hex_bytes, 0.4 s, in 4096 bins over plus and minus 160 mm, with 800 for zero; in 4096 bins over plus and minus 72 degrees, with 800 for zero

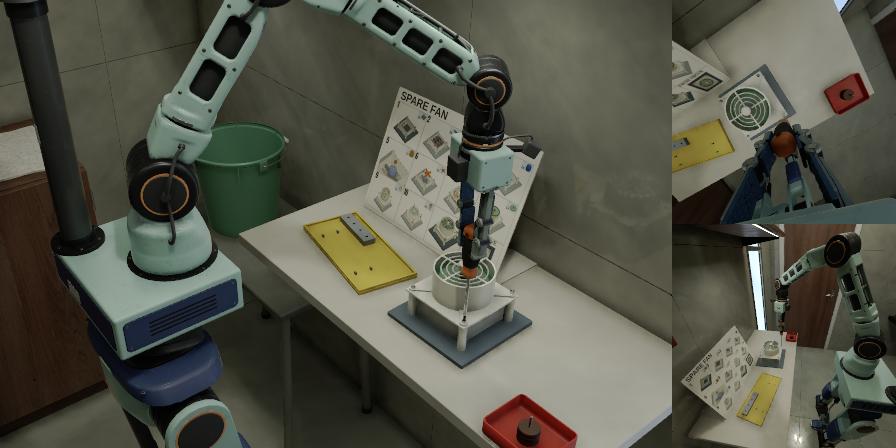R 227 703 1055, 1 100 0, 37 0 -93, 33. Base. Camera 955, 0 54 84, 100 0 0

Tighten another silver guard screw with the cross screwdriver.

80D8087B88037FF473FF2800800800
